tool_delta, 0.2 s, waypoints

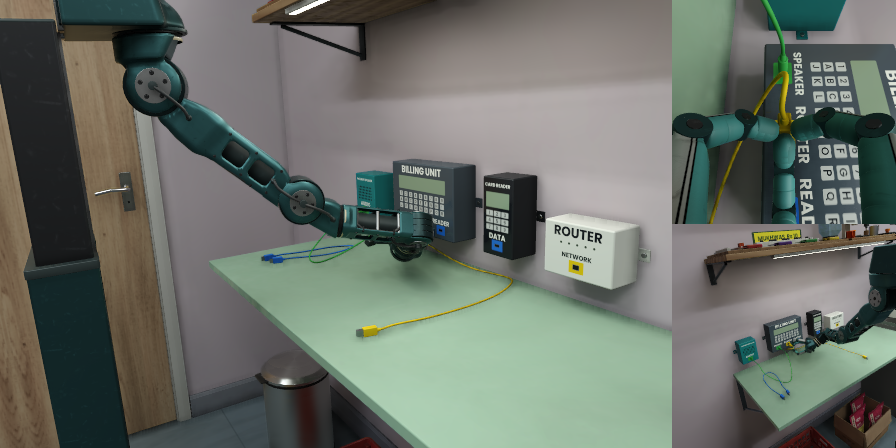R 180 325 1341, 23 -4 97, 48 -87 -15, 5, tips 0 -14 137, 14 8 137, -3 2 132. Base. Camera 420, -1 22 98, 100 6 0

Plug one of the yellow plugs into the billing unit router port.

R498501502501502500495t500507495i492493494m500500500 B500500500
